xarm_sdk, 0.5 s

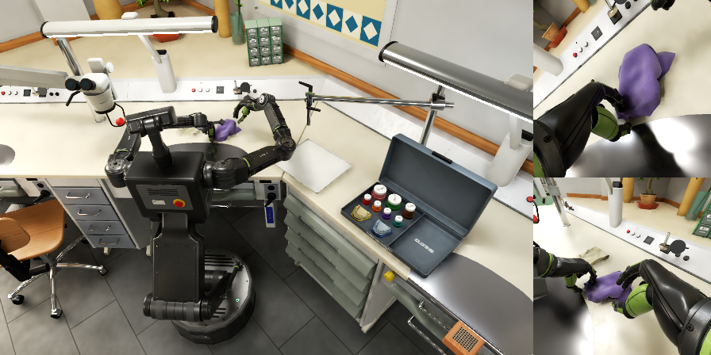R 571 -186 124, -21 55 -81, 87 49 11, 29, tips 15 25 124, 24 69 125, 7 69 125, -10 41 66, -22 39 59. L 542 -35 16, 2 0 -100, -99 -10 -2, 29, tips 15 -25 124, 24 -69 125, 6 -68 125, -10 -40 66, -22 -39 59. Base. Camera -938 -536 1235, 69 10 -71, 8 -99 -6
right.set_servo_cartesian([570.9, -185.8, 124.0, 172.4, -35.0, 123.7])
right.set_gripper_position(258)
right.move_thumb(14.5, 25.0, 124.1)
right.move_index(24.1, 69.1, 125.3)
right.move_middle(6.6, 69.2, 125.4)
right.move_ring(-10.0, 40.6, 65.9)
right.move_little(-21.6, 39.1, 59.5)
left.set_servo_cartesian([542.1, -34.5, 15.6, -178.9, 0.0, -84.1])
left.set_gripper_position(256)
left.move_thumb(14.5, -24.8, 123.9)
left.move_index(23.5, -68.9, 125.4)
left.move_middle(6.0, -68.5, 125.0)
left.move_ring(-9.8, -40.3, 65.7)
left.move_little(-21.5, -39.2, 59.3)
base.move(0.0, 0.0, 0.0)

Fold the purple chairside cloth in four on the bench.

right.set_servo_cartesian([571.3, -185.8, 123.7, 172.4, -35.1, 123.7])
right.set_gripper_position(260)
right.move_thumb(14.8, 25.5, 124.1)
right.move_index(24.1, 68.7, 125.3)
right.move_middle(6.6, 68.8, 125.3)
right.move_ring(-10.1, 40.8, 65.6)
right.move_little(-21.3, 39.2, 58.9)
left.set_servo_cartesian([542.0, -34.1, 12.4, -178.8, 0.1, -84.1])
left.set_gripper_position(0)
left.move_thumb(17.6, -55.3, 114.7)
left.move_index(21.7, -51.3, 120.9)
left.move_middle(6.0, -52.6, 119.8)
left.move_ring(-9.7, -40.2, 60.1)
left.move_little(-20.5, -39.7, 55.9)
base.move(-0.2, 0.0, 0.0)
